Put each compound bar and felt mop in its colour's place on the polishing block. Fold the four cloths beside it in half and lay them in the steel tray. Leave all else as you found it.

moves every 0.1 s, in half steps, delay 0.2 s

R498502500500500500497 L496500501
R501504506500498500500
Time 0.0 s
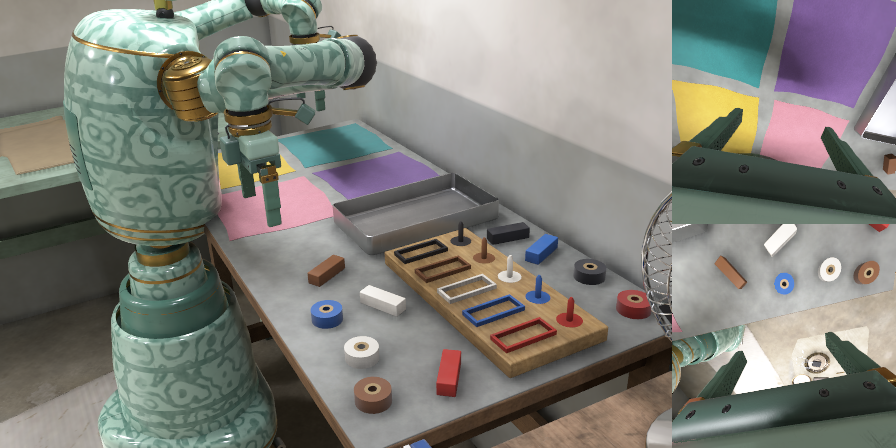C526 R465611501501600500540500409110e500571558 L479620659500600500541500409110e446566724

R508510515500494500490
R519520532500488500500 L498502498
R532532552500480500489
R540542567500474500500
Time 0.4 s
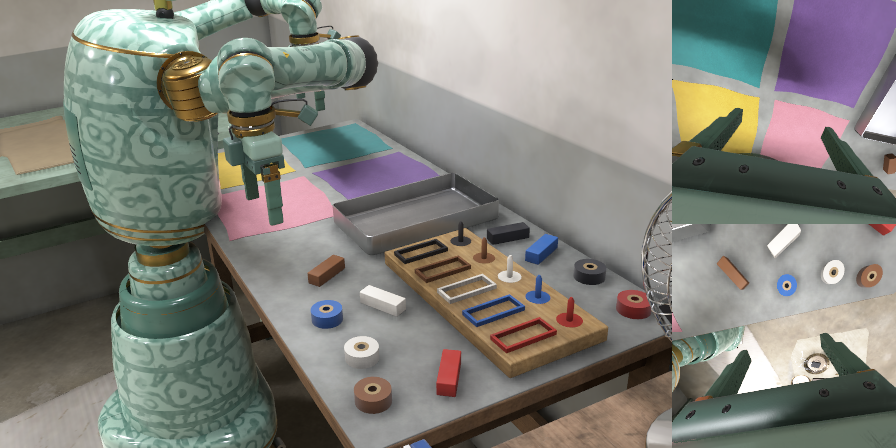C526 R468613504501600500544500410097e502572562 L479620659500600500541500409110e446566724

R545546572500472500490
R545548574500472500500
R545548574500472500491
R540554571502474500500
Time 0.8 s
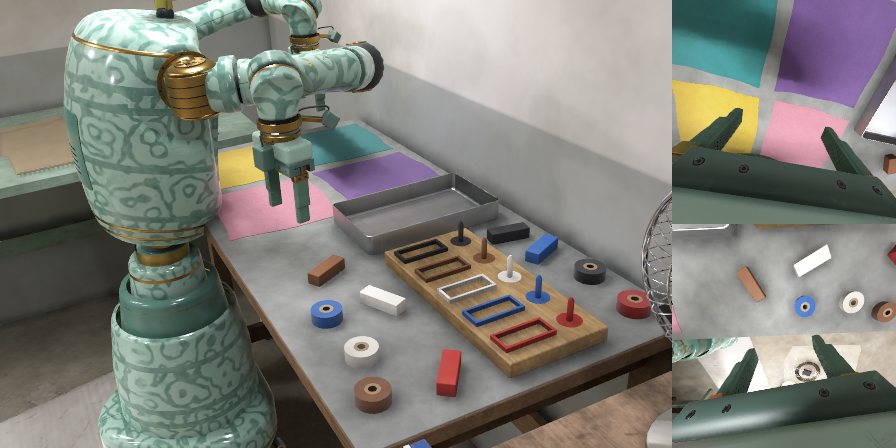C526 R477622519500600499561499421076e505580581 L479620659499600500541500409110e446566724

R534562568502476500495
R525570559502478500500
R516576552500482500500
R510566539500486500500
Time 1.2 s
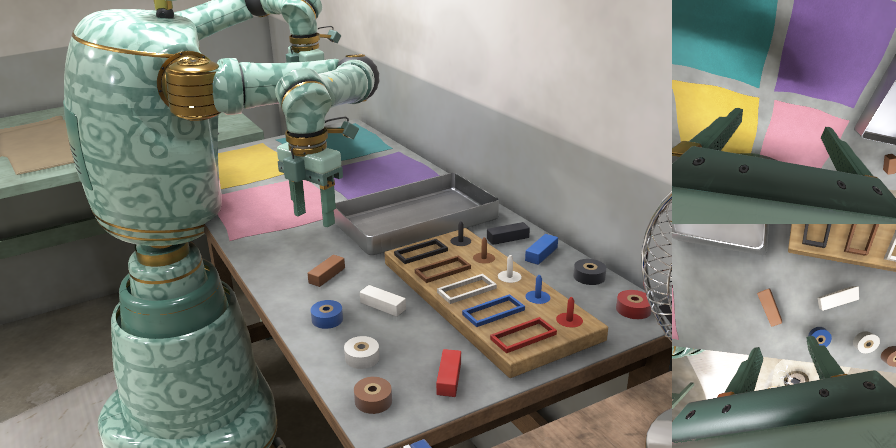C526 R484635533500600500574500433062e502591600 L479620659499600500541500409110e446566724

R504546526502492500500
R502524512502496498500
R498508502500498498497
hold
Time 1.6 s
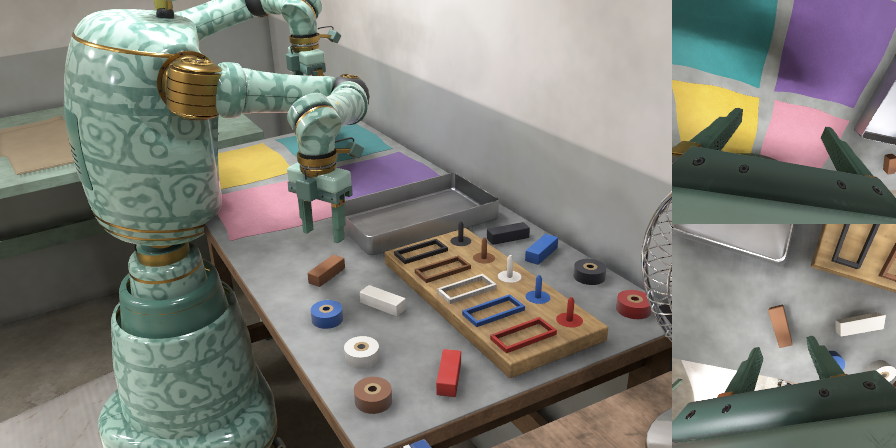C526 R486645540500600500578500438062e498601608 L479620659499600500541500409110e446566724

R498500498
hold
R498500498
hold
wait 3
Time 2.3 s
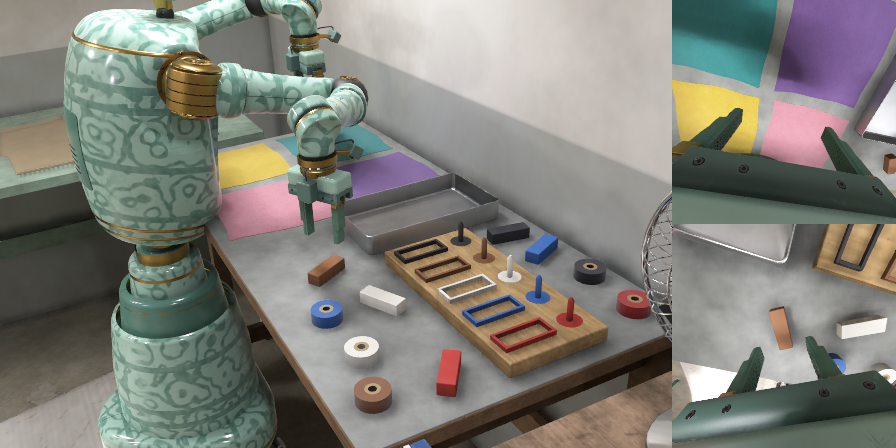C526 R486646540500600500579500438059e498602608 L479620659499600500541500409110e446566724

hold
R495500497
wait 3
R498508498
R498516500500500500497
R496530501
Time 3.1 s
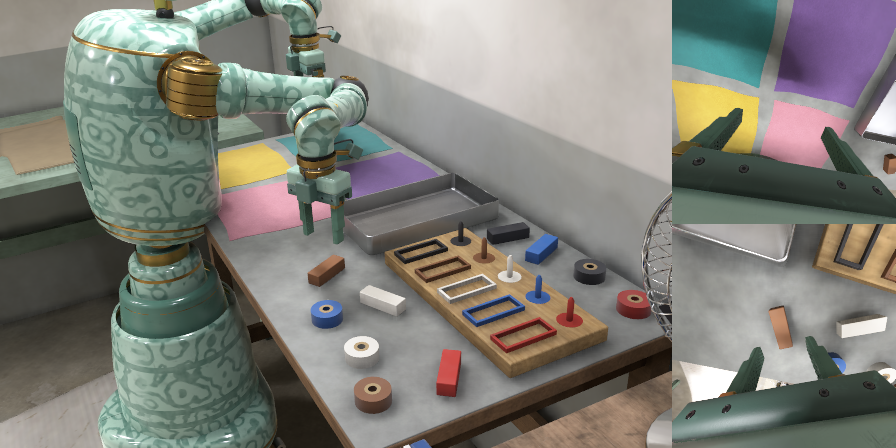C526 R486646539500600500579500438059e498602608 L479620659499600500541500409110e446566724

R496542501
R496550503
R496554503500500500495
R498552502
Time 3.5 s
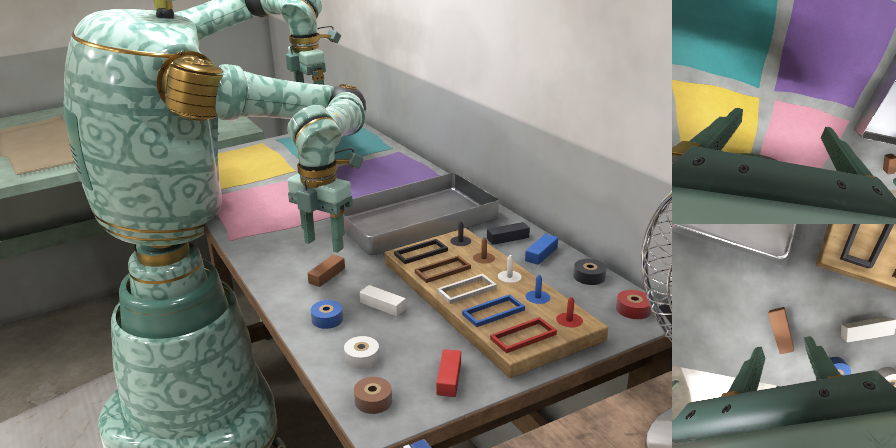C526 R486653540500600500579500438056e495610609 L479620659499600500541500409110e446566724

R498546502
R498534502
R496524501
hold
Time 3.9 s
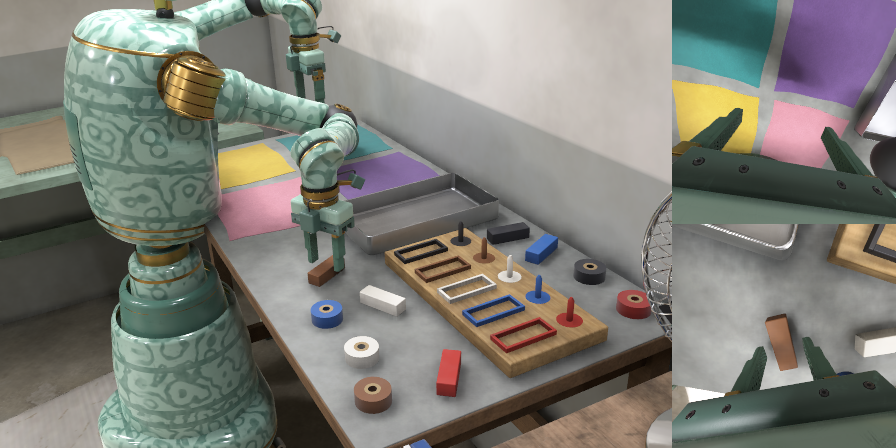C526 R486663541499600500579500438051e489620610 L479620659499600500541500409110e446566724

hold
hold
R498500498500498498496
hold
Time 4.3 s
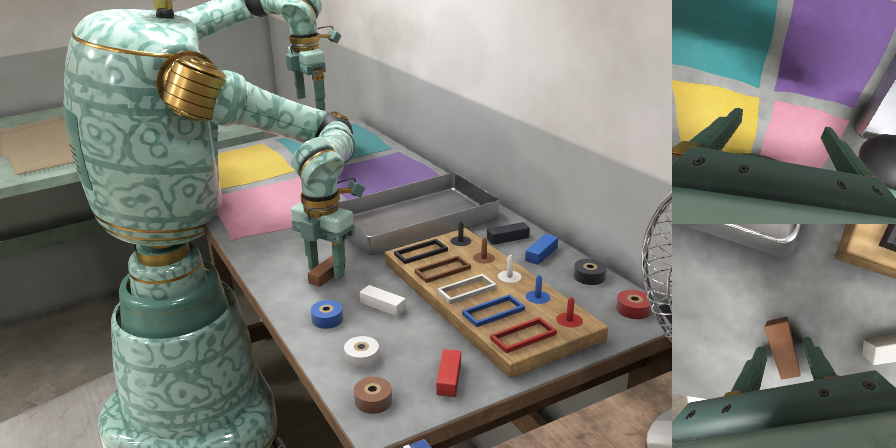C526 R486665541500600500579500438051e489621610 L479620659499600500541500409110e446566724

R498500498500500500496
hold
R498500498500500500496
hold
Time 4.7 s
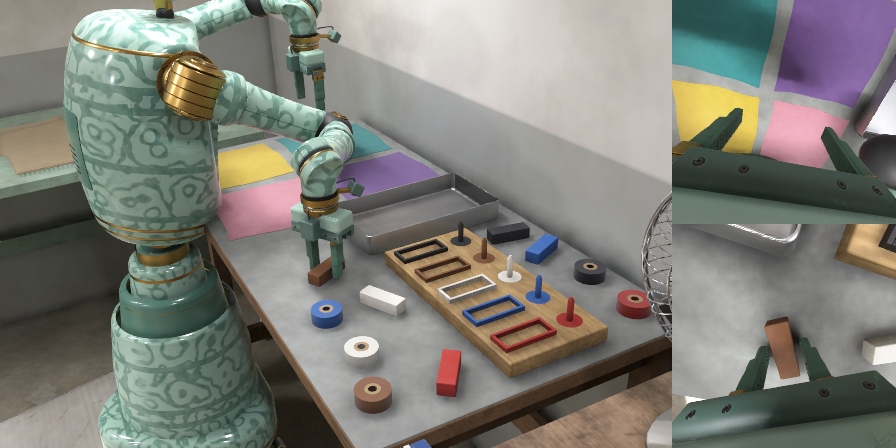C526 R486665541500600500579500438044e489621610 L479620659499600500541500409110e446566724

R498500498500500500496
hold
R498500498502500500496
hold
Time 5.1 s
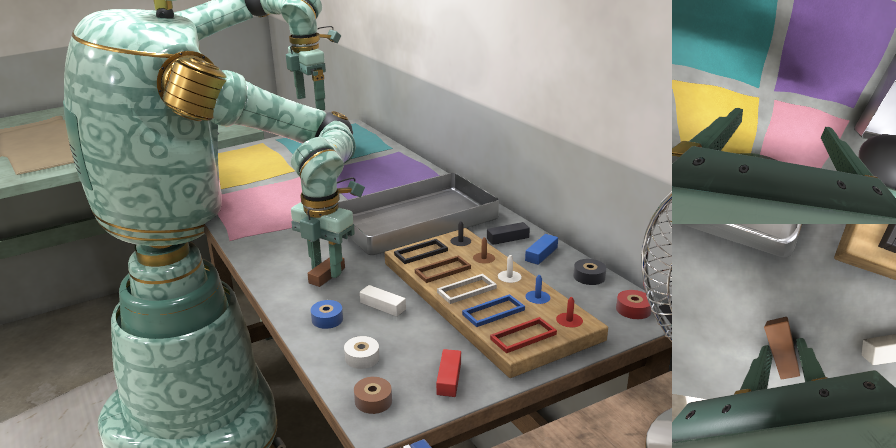C526 R486665541500600500579500439036e489621610 L479620659499600500541500409110e446566724

R498500498500500500496
hold
R496500501500500500496
hold
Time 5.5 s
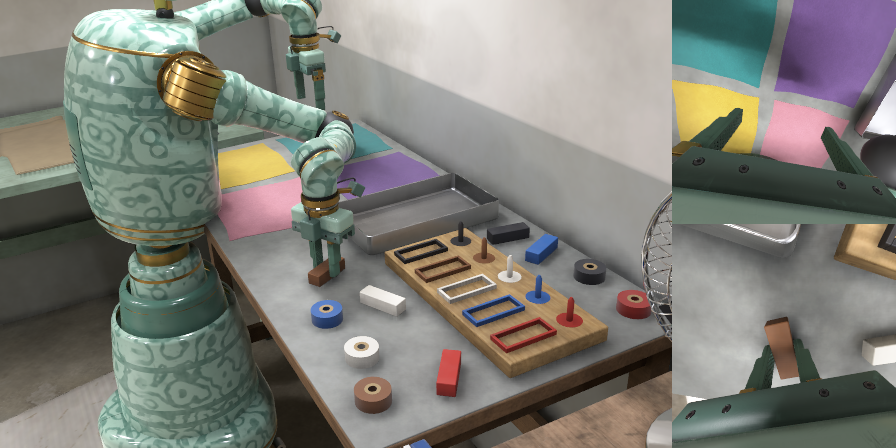C526 R486665541500600500579500439028e489621610 L479620659499600500541500409110e446566724

R498500498500500500496
hold
R498500498500500500505
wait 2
R498488498
R500472498
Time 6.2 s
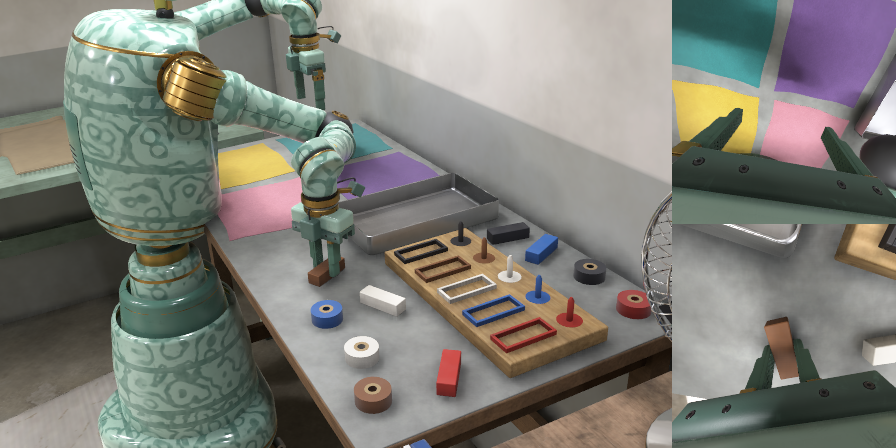C526 R486665541500600500579500439028e489621610 L479620659499600500541500409110e446566724

R506446497500502498500
R513428494500506500500
R538430486500512500500
R564448479500518500500
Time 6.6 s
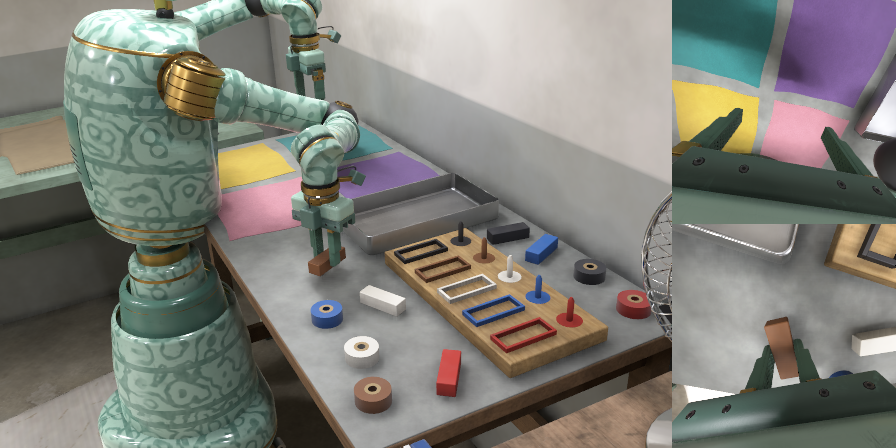C526 R488653540500600500577500436028e494611610 L479620659499600500541500409110e446566724

R583472474500524500500
R591488473500526498500
R593496473500526498500
R593498473500526498500
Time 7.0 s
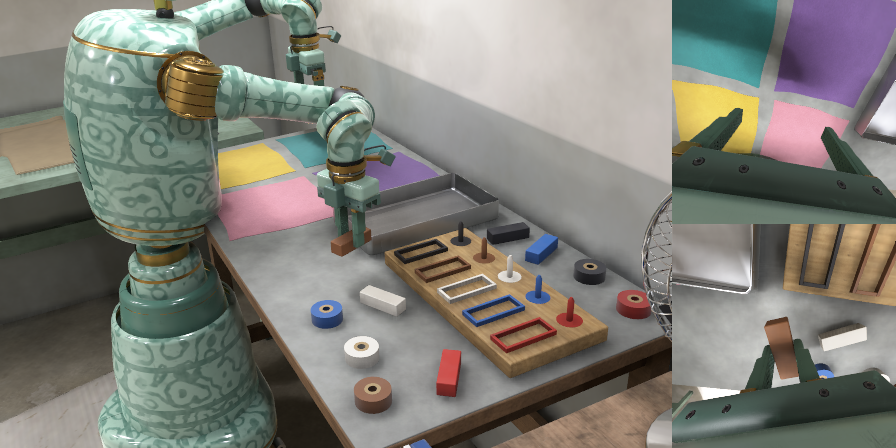C526 R506647535499600500565501424028e497607604 L479620659500600500541500409110e446566724

R593500473500526498500
R591502473499524496500
R583504474499522496500
R574508477500520498500
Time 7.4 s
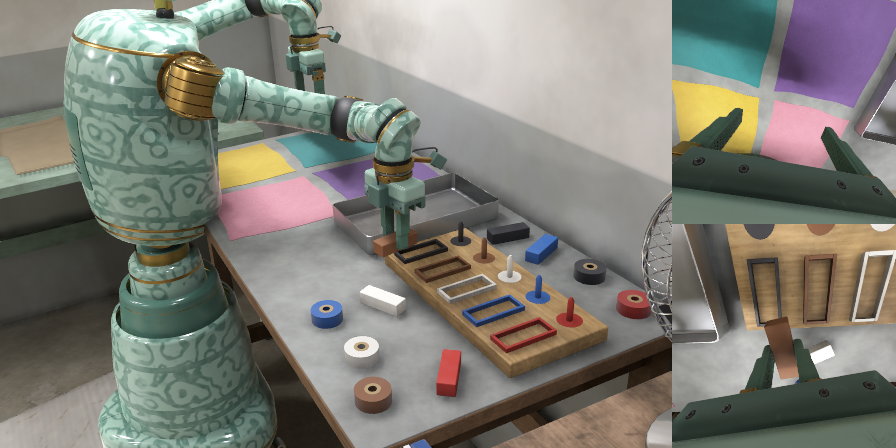C526 R523647530499600500552501415028e499610594 L479620659500600500541500409110e446566724

R560516483500516498500
R545520488500510498500
R529518492500506498500
R516514496500504498500
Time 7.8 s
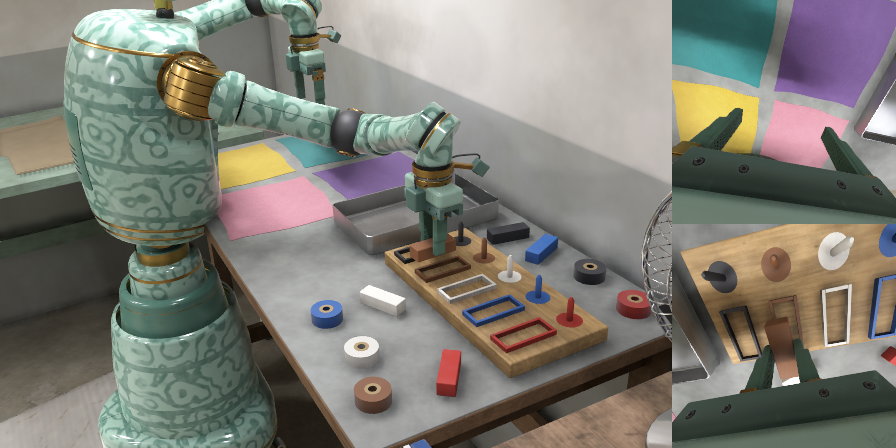C526 R536650526499600500542500409028e499614584 L479620659500600500541500409110e446566724

hold
R498502500
hold
hold
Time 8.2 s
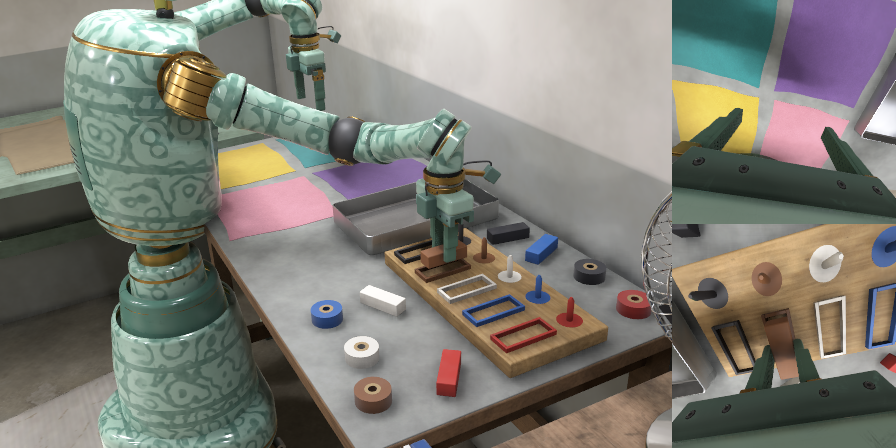C526 R539651526500600500541500409028e498615582 L479620659499600500541500409110e446566724

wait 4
R496500503
R496504503
R494512503
R494516501
R496518501
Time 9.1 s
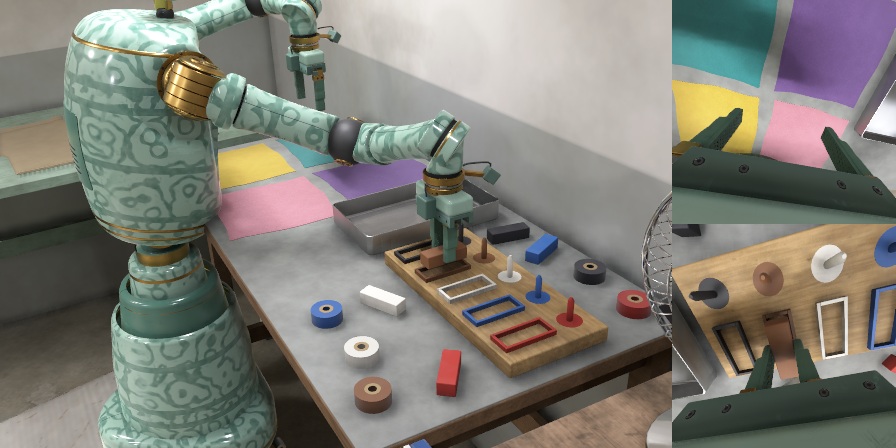C526 R539653526500600500541500409028e497617582 L479620659499600500541500409110e446566724

R496516501
R496512501500498498500
R496508501
hold
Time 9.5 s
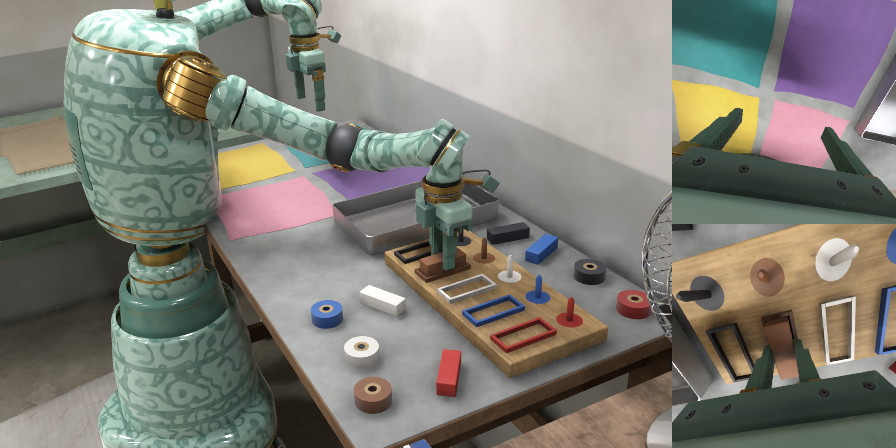C526 R538656526500600500541500409028e496619582 L479620659499600500541500409110e446566724

hold
hold
R498500500500500500519
hold
hold
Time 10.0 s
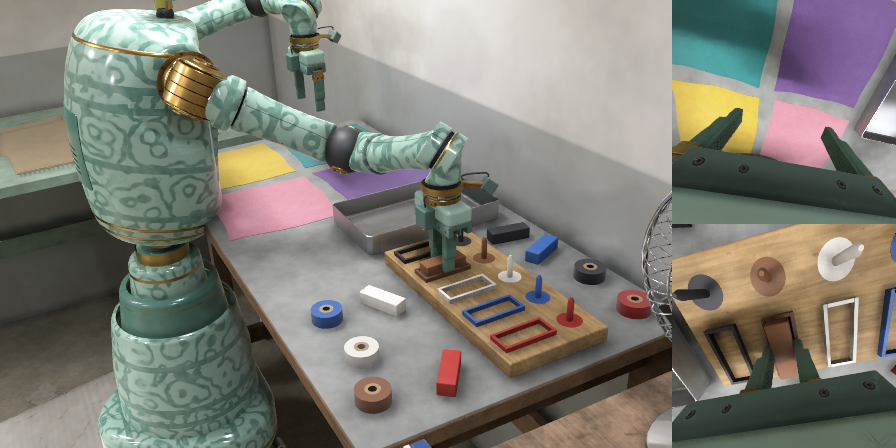C526 R538657526500600500541500409036e496620582 L479620659499600500541500409110e446566724

hold
R496496499
R496492499
R496484501
R496476501
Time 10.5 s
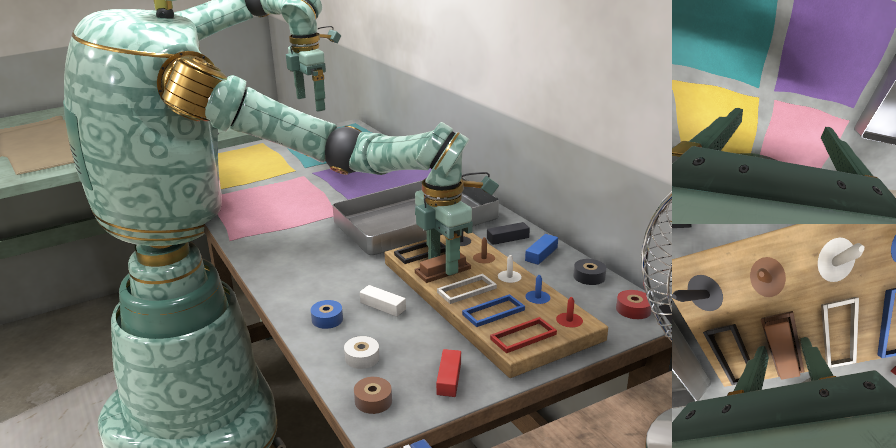C526 R538657526500600500541500409047e496620582 L479620659499600500541500409110e446566724

R498470500
R498468498
R496474499
hold
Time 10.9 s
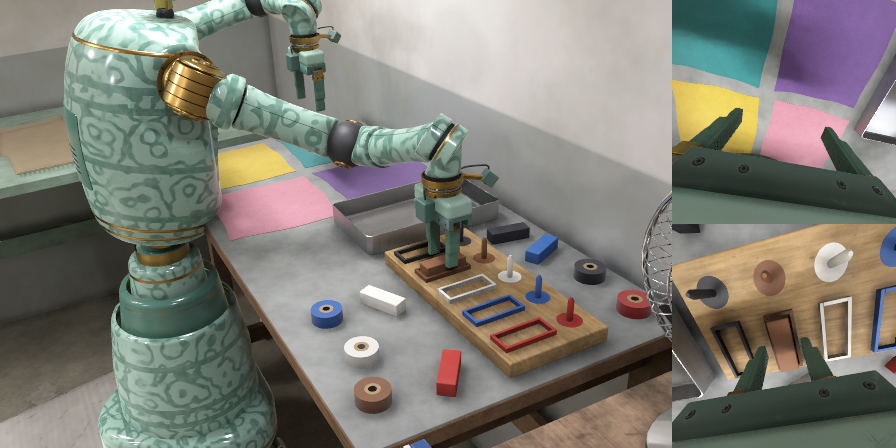C526 R538652526500600500541500409047e498615583 L479620659499600500541500409110e446566724

hold
hold
R492496499500506500503
R485490494500512500507
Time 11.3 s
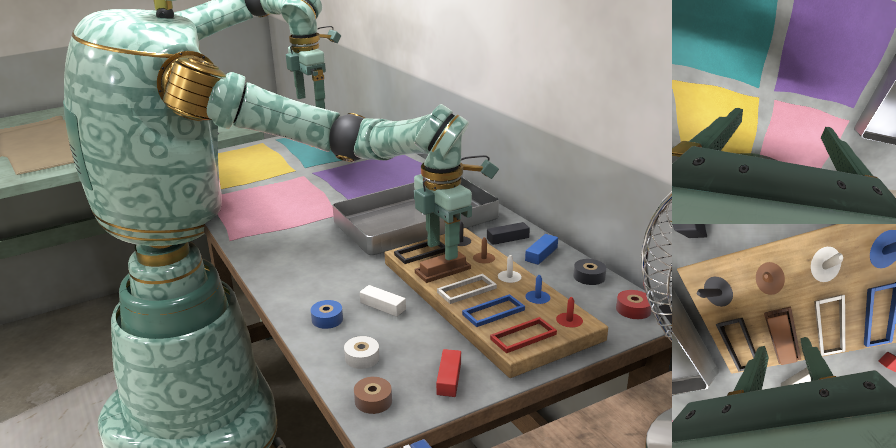C526 R538650526500600500541500409047e499614583 L479620659499600500541500409110e446566724

R474486490500520500500
R465484485500528500500e505486505
R463488483500532500500e505490503
R465494483500534500500
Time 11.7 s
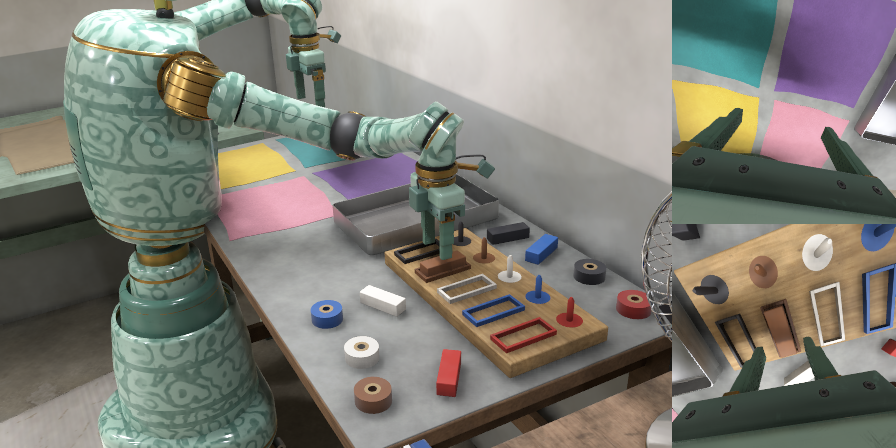C526 R534647524500600500528500404054e499612584 L479620659499600500541500409110e446566724

R465502483500536500500
R465504485500536500500e496508499
R465504485500536500500e498502502
R468504486500534500500e498506498
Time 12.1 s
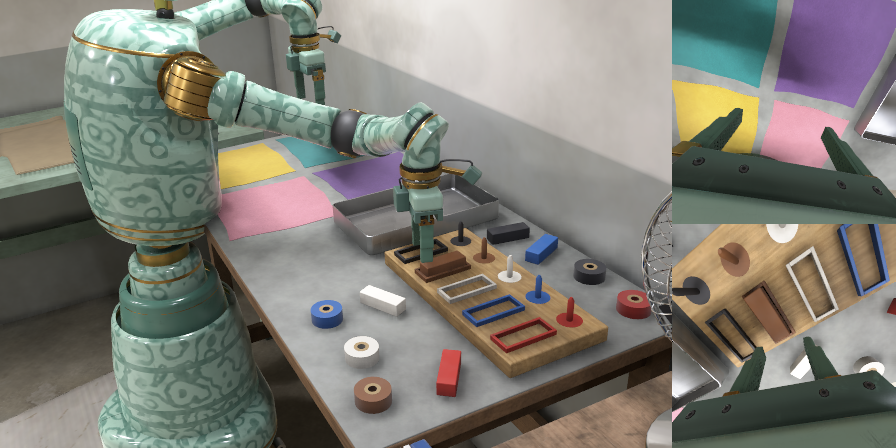C526 R527647521500600500504500400054e499612584 L479620659499600500541500409110e446566724

R469506484500534500500e495516495
R469506484500536500500
R467506484500536500500
R468504486500536500500e493512497
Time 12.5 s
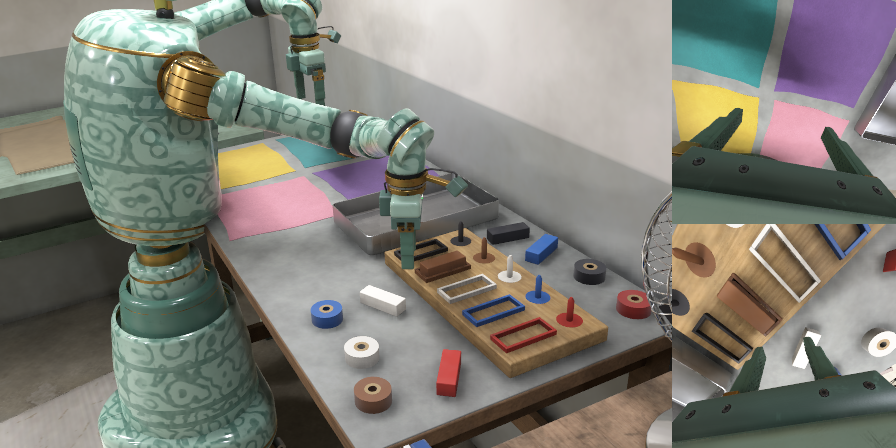C526 R521648518500600500478500402054e499613583 L479620659499600500541500409110e446566724

R468506486500534500500e498504498
R469508484500534500500e495508497
R469512484500536500500
R470518486500534500500
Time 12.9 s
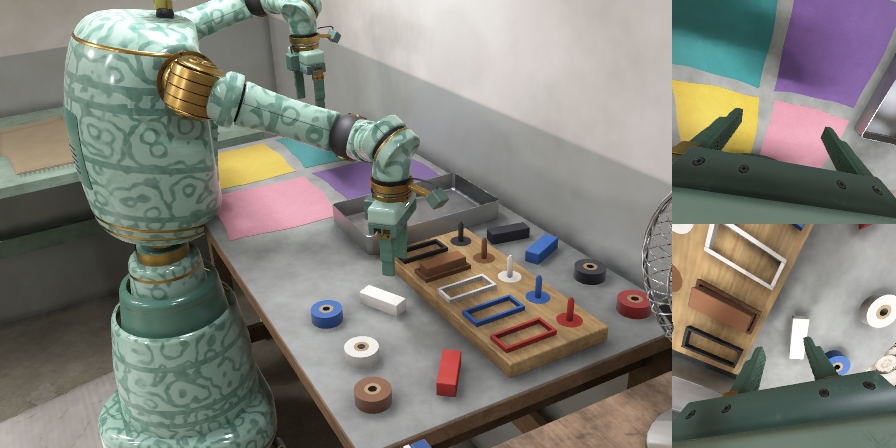C526 R515650515500600500454500411054e499614581 L479620659499600500541500409110e446566724

R474534488500528500500
R480548491500520500500e477548497
R489554495500510500500e479542505
R496550499e479538507
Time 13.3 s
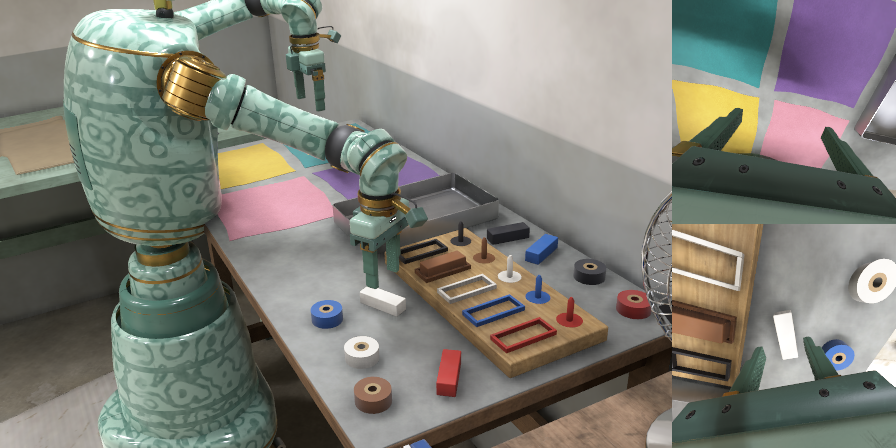C526 R510656513500600500437500423054e496621579 L479620659499600500541500409110e446566724

R498536500e480532505
R498524500
R498512500
hold
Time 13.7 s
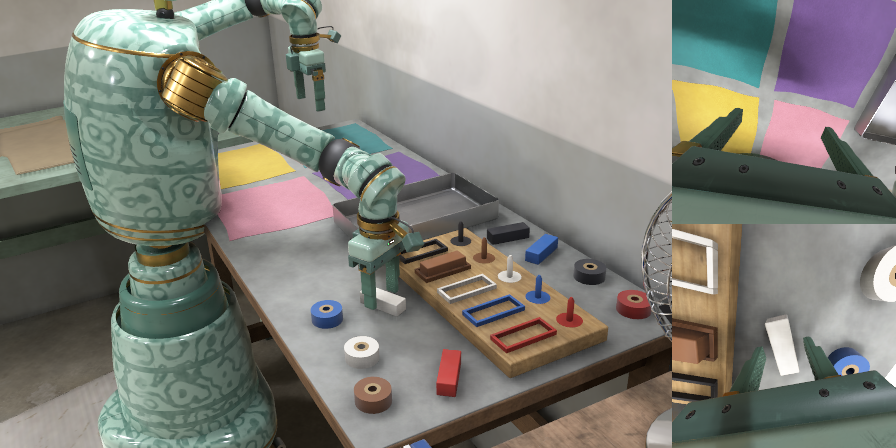C526 R510664513500600501436500423054e492626579 L479620659499600500541500409110e446566724

hold
R498498498500500498496
hold
R498500498500500500496
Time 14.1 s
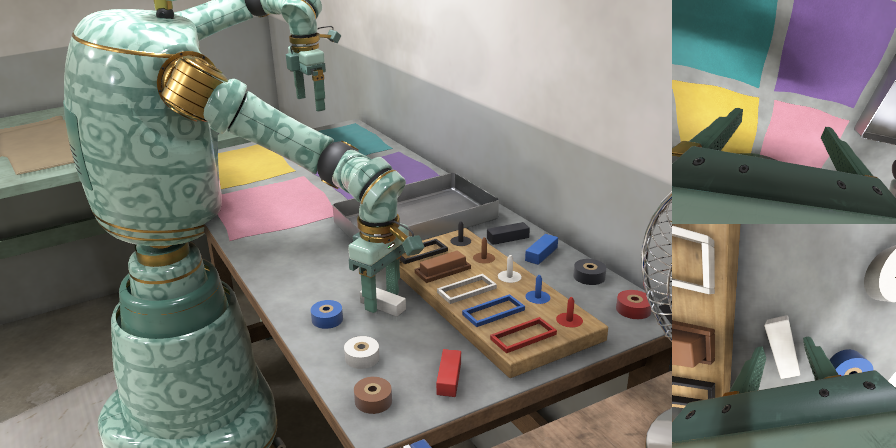C526 R510665513500600500436500423050e492626579 L479620659499600500541500409110e446566724

hold
R496500501500500500496
hold
R498500500500500500496
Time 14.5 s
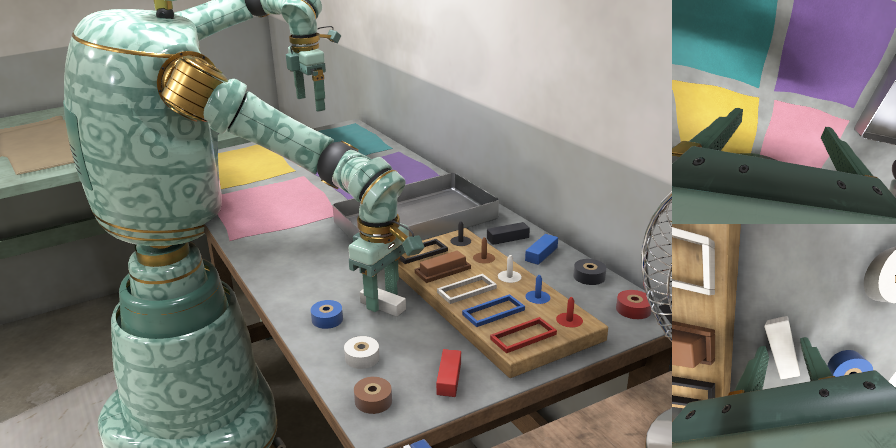C526 R510665513500600500436500423042e492627579 L479620659499600500541500409110e446566724

hold
R498500498500500500496
hold
R498498498500500500496
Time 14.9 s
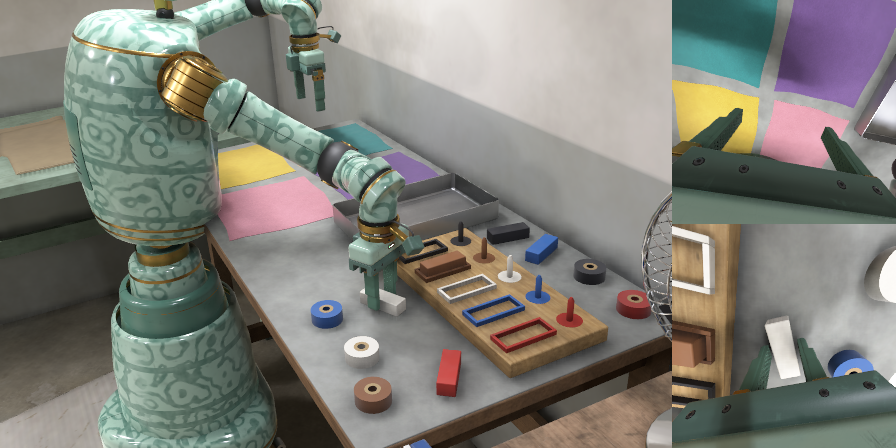C526 R510665513500600500436500423034e492627579 L479620659499600500541500409110e446566724

hold
R498500500500500500496
hold
R496500501500500498496
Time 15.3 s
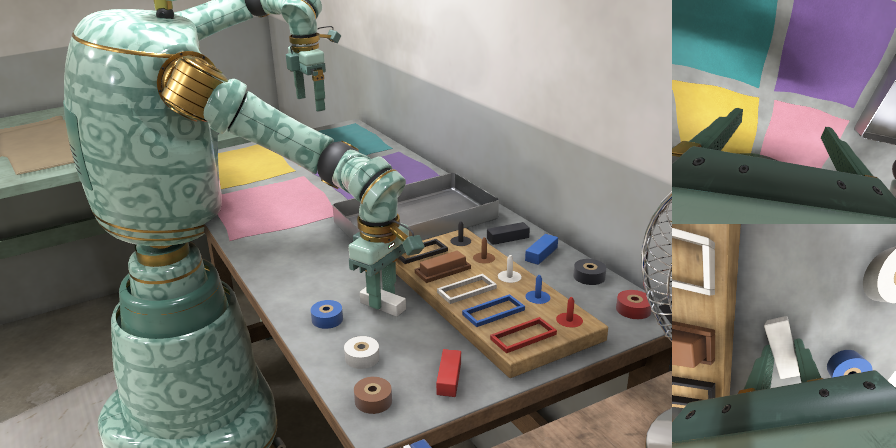C526 R510665512500600500436500423028e492626579 L479620659499600500541500409110e446566724

hold
R498500500500500500496
hold
hold
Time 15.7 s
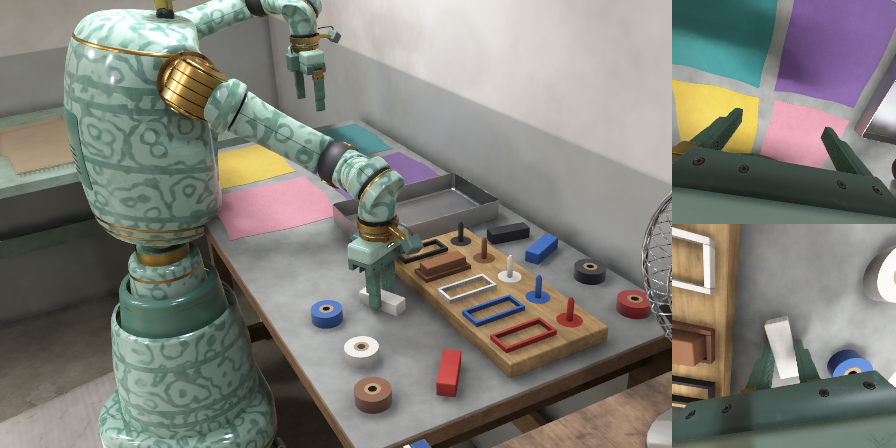C526 R510665513500600500436500423028e492627579 L479620659499600500541500409110e446566724

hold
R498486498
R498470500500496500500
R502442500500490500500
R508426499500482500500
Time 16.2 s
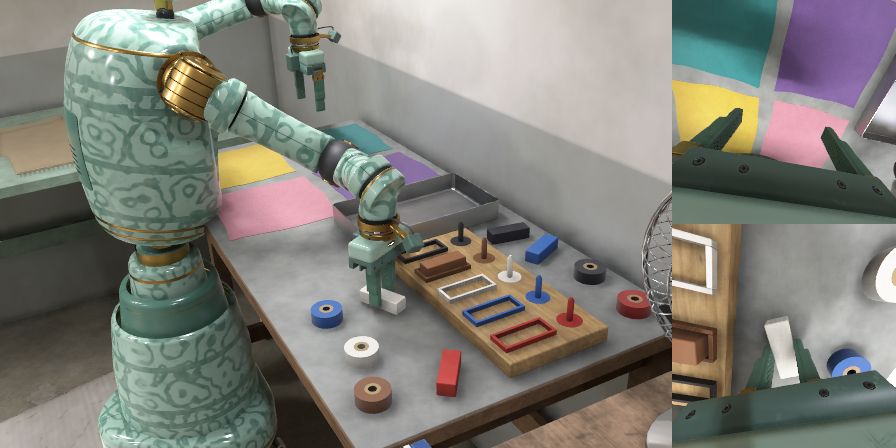C526 R510662512500600500437500423028e494624579 L479620659499600500541500409110e446566724

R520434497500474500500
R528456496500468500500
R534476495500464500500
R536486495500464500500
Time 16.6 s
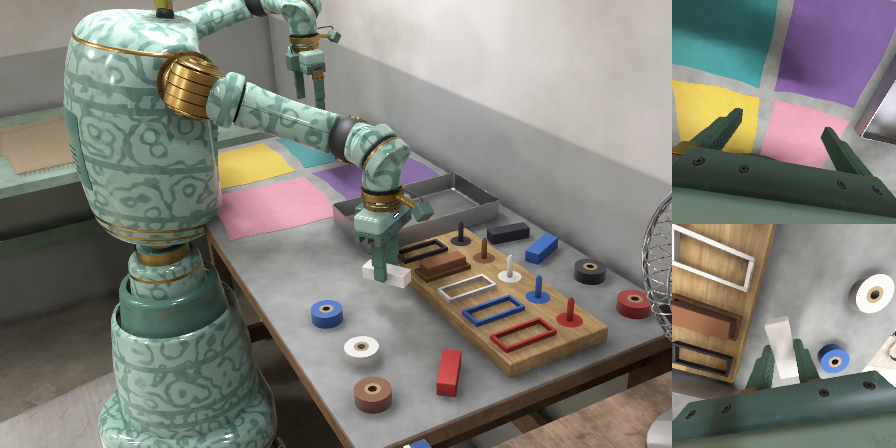C526 R515649512500600500454500411025e499612579 L479620659499600500541500409110e446566724

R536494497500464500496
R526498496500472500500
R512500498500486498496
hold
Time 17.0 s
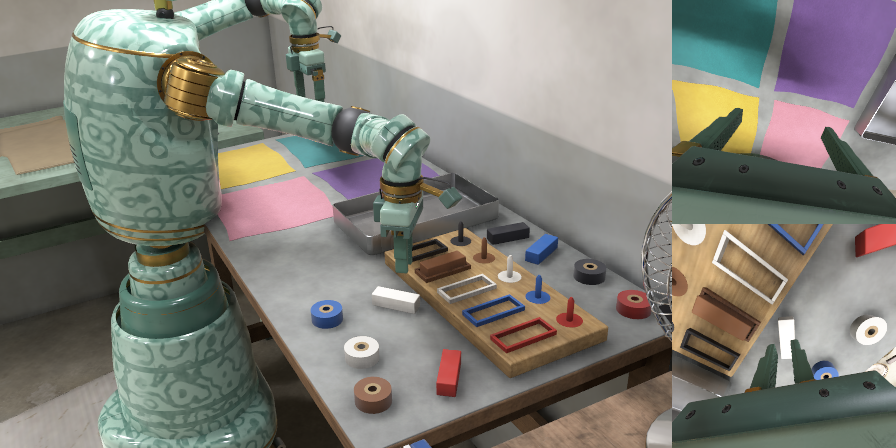C526 R522648511500600500475500403016e501608577 L479620659499600500541500409110e446566724

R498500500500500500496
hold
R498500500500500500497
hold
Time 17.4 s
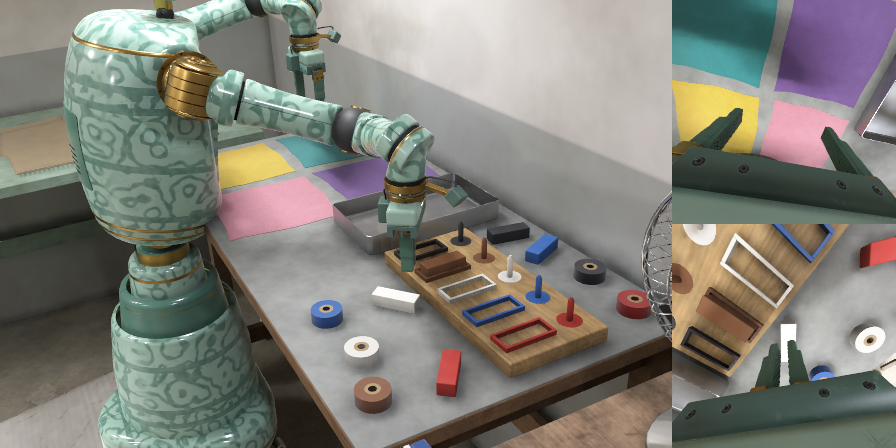C526 R522648511500600500475500403012e501608577 L479620659499600500541500409110e446566724

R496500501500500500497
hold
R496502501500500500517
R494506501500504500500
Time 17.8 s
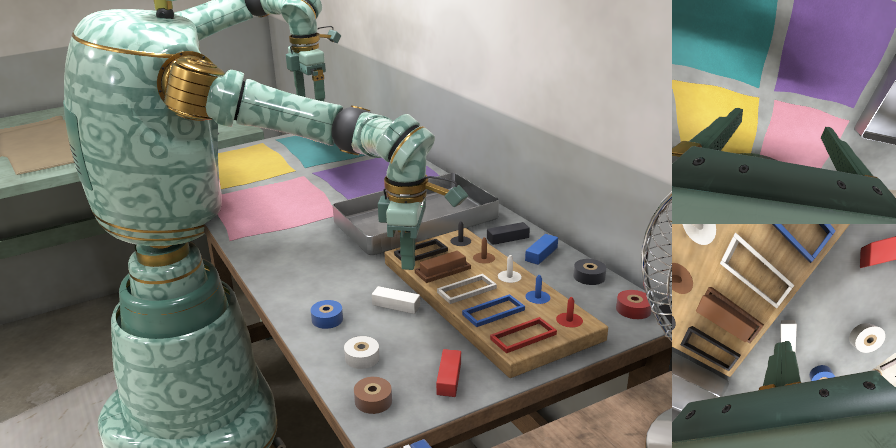C526 R522648511500600500475500403000e501608577 L479620659499600500541500409110e446566724

R492510499500510500525
R486520500500516500500
R478528501500522498514
R476536501500526498500
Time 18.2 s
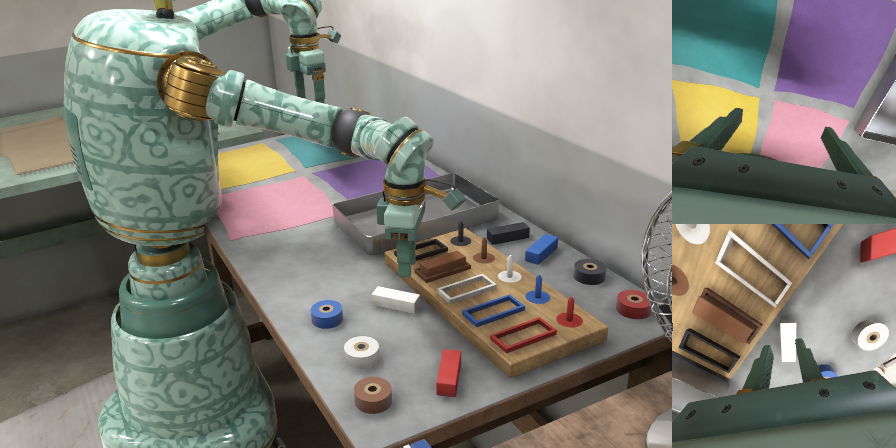C526 R521650512499600500469500405032e500611577 L479620659499600500541500409110e446566724

R478538501500524500500
R486542500500516500500
R494542501
R496538501
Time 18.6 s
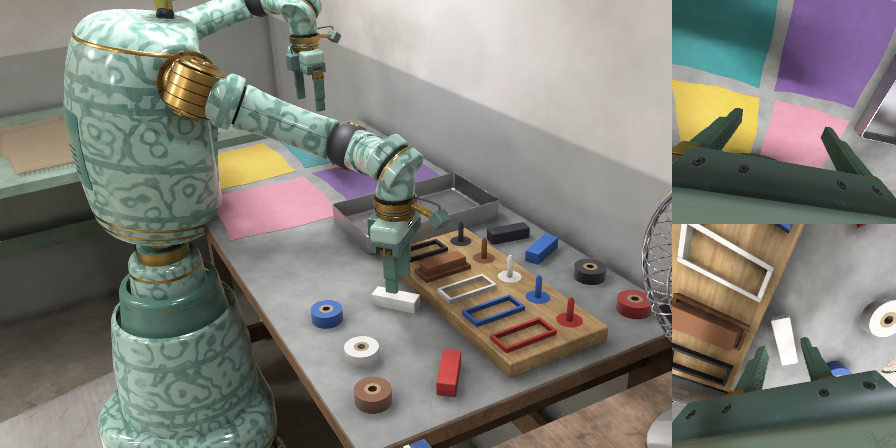C526 R517659512500600500454500411046e496619578 L479620659499600500541500409110e446566724

R498532500
R498524498
R498516498
hold
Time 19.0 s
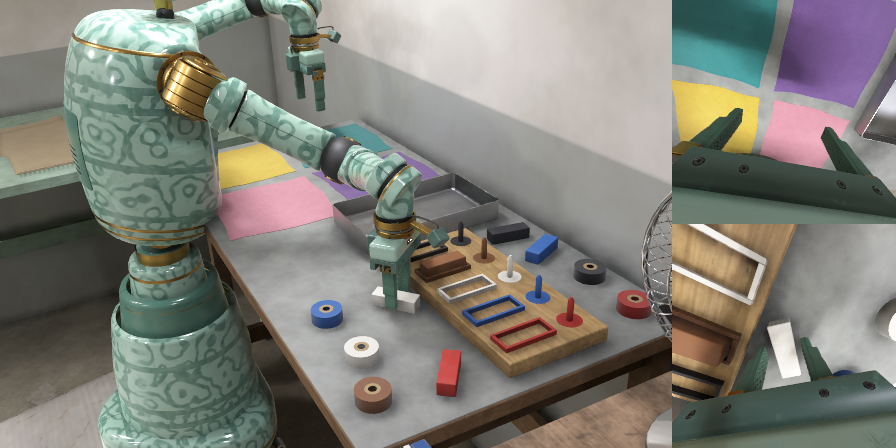C526 R517665512500600500454500411046e493625578 L479620659499600500541500409110e446566724

hold
R498498500500500500460
R498500500500500500460
R498500500500500500471
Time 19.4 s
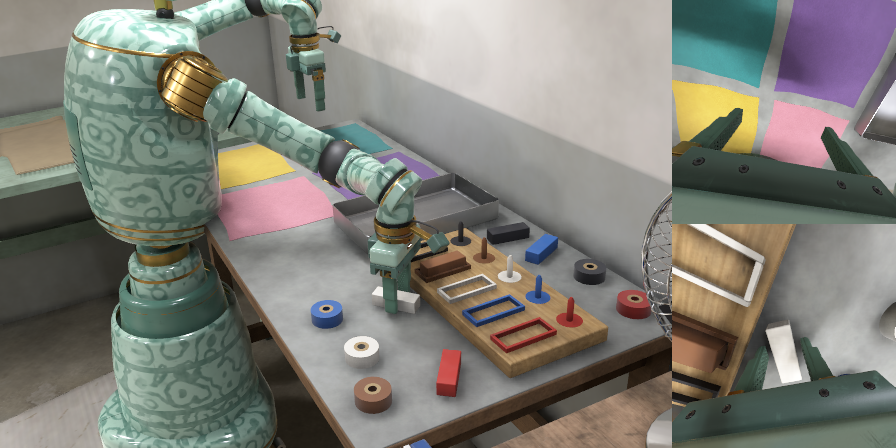C526 R517666512500600500454500411029e493625577 L479620659499600500541500409110e446566724

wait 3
R498492500
R498480500
R498462498
R498448498500496500500
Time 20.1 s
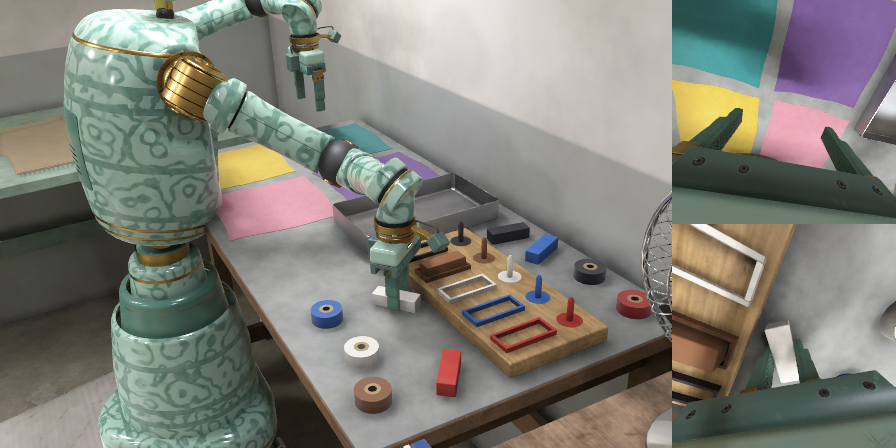C526 R517665512500600500454500411027e494624578 L479620659499600500541500409110e446566724

R502440498500492500500
R510440499500486500500
R520456497500478500500
R528474496500470500500
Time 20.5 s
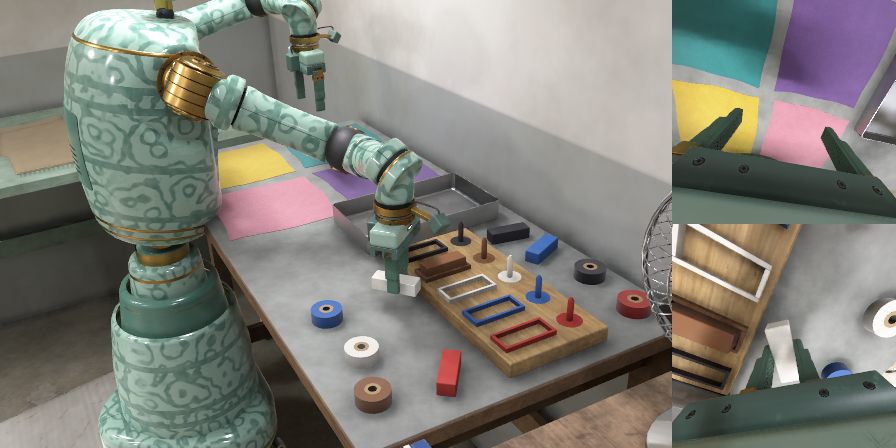C526 R518653512500600500459500409027e498614578 L479620659499600500541500409110e446566724

R532488495500466500500
R534494497500466500500
R534498497500466500500
R532500495500466498500
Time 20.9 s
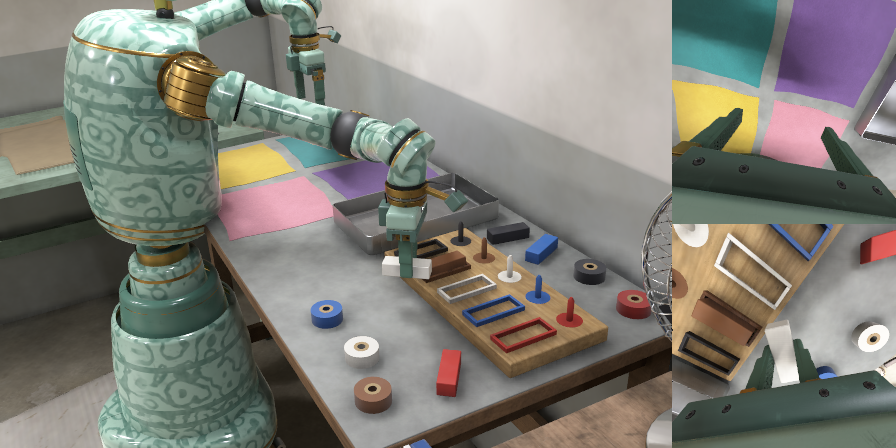C526 R524649511499600500478500403027e500610576 L479620659499600500541500409110e446566724

R532500495500466498500
R532498495500466500500
R532498495500466500500
R534500497500466498500
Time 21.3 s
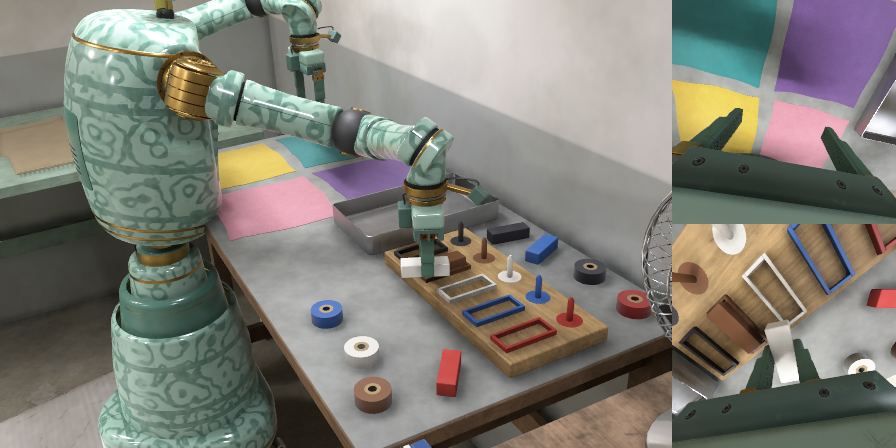C526 R532649510499600500505500400027e501608573 L479620659500600500541500409110e446566724

R534502497500468498500
R536504497500468500500
R536512495500472500500
R534518495500476498500
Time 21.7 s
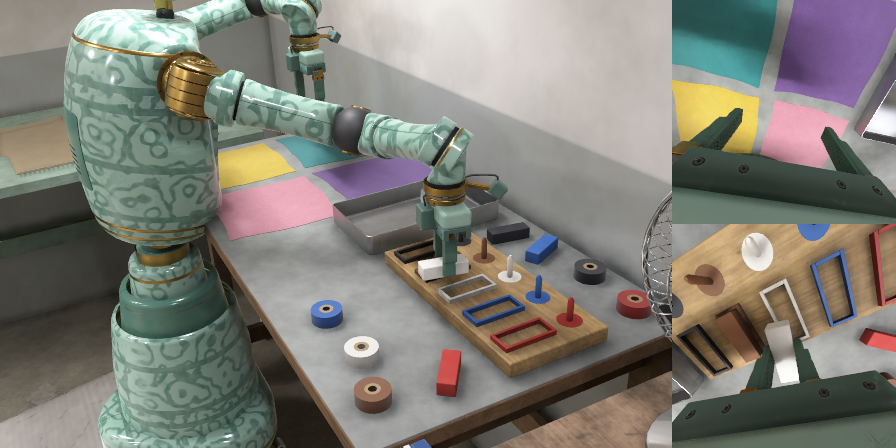C526 R540650509499600500529500404027e501606569 L479620659500600500541500409110e446566724

R524518497500484498500
R512512500500492498500
R504504499
R498500500
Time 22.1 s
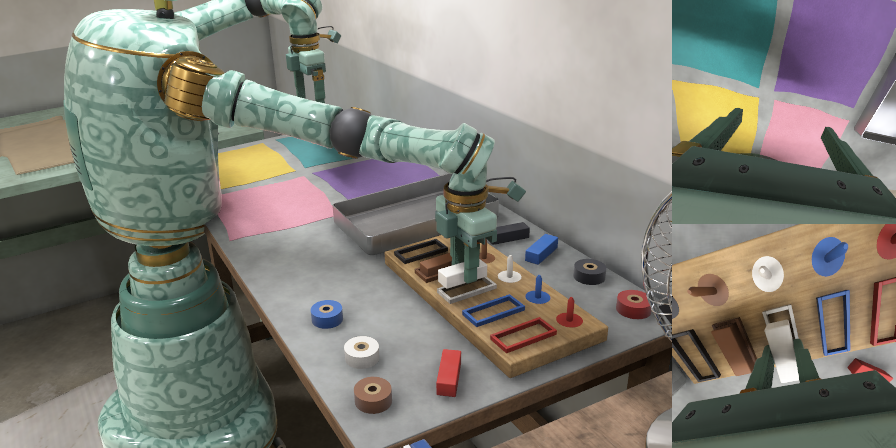C526 R546653509500600500541500409027e500605564 L479620659499600500541500409110e446566724

hold
hold
R496504503
R498508502500498500500
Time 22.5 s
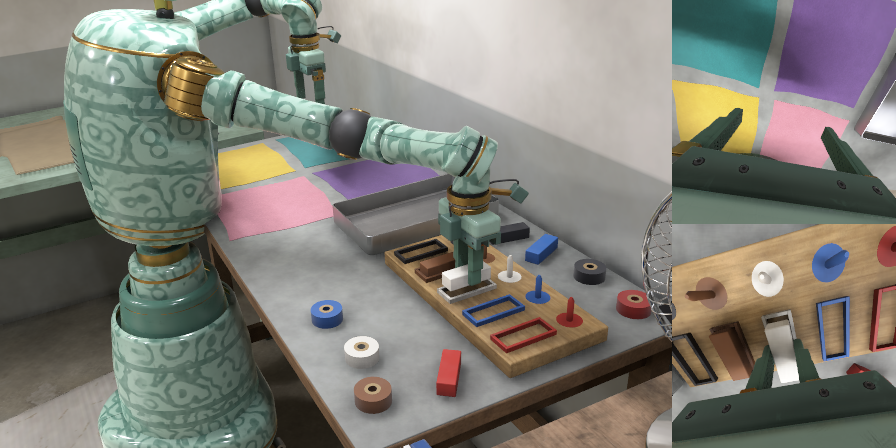C526 R547653509500600500541500409027e500605564 L479620659499600500541500409110e446566724

R498514502
R498516502
R496516503
R496512501
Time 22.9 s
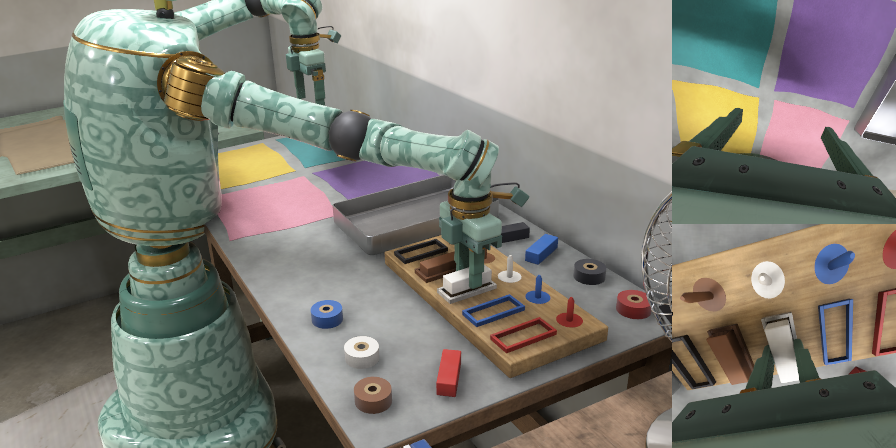C526 R547656509500600500541500409027e499607564 L479620659499600500541500409110e446566724

hold
hold
hold
R496504501500500500519
hold
